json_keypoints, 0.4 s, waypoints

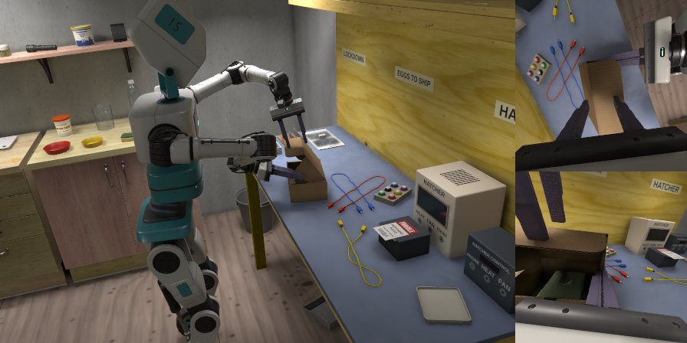R 509 -12 109, 94 -15 -31, -16 -99 -3, 2. L 520 83 212, 21 -2 -98, -97 12 -21, 58. Base. Camera 243 -1508 859, 6 90 -43, 99 -11 -9
{"right": {"points": [396.6, 5.9, 146.3, 511.0, -0.9, 109.1, 507.4, -22.2, 108.5]}, "left": {"points": [494.9, 86.0, 329.3, 482.3, 87.8, 203.7, 558.0, 78.4, 220.3]}, "base": [0.0, 0.0, 0.000]}

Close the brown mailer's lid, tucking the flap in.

{"right": {"points": [397.2, 5.9, 147.4, 512.0, 4.6, 108.8, 506.7, -27.6, 107.9]}, "left": {"points": [518.7, 82.8, 290.9, 516.9, 83.3, 167.9, 569.3, 76.8, 179.0]}}
